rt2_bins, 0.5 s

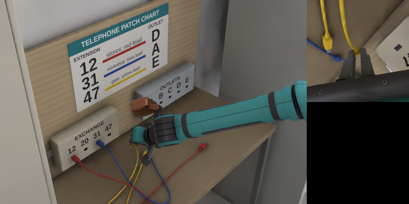R 697 379 58, 73 9 -68, 31 84 44, 12. Camera -180 904 955, 67 -46 -58, -57 -82 0

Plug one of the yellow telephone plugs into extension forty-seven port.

0 131 130 136 194 114 146 255
